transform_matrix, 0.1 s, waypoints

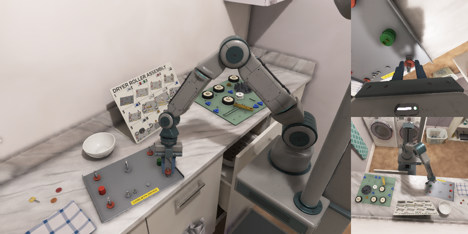R 404 360 39, -21 30 -93, -67 -74 -8, 29. Base. Camera -138 803 821, 60 -55 -59, -70 -72 -4
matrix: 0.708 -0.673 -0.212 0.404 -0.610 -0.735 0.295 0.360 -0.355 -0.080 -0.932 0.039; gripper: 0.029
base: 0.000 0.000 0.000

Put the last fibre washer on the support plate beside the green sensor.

matrix: 0.708 -0.673 -0.213 0.404 -0.611 -0.735 0.292 0.359 -0.353 -0.077 -0.932 0.026; gripper: 0.001
base: 0.001 0.000 0.000
